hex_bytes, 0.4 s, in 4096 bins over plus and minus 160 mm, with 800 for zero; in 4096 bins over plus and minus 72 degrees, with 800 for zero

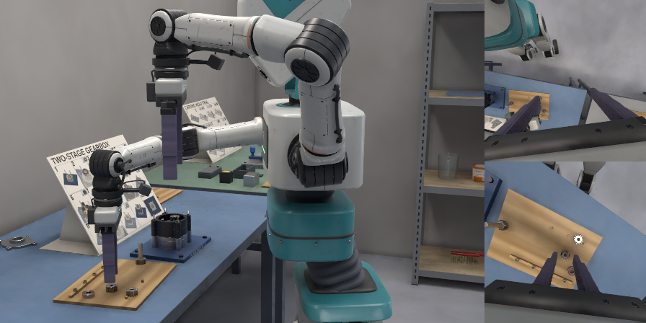R -303 548 1408, 0 100 0, 9 0 -100, 40. L -131 249 1197, 0 100 0, 2 0 -100, 128. Base. Camera 1450, 0 20 98, 100 0 0

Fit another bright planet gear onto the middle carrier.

8028048B18018007EDAFE800800800800800800000800800800
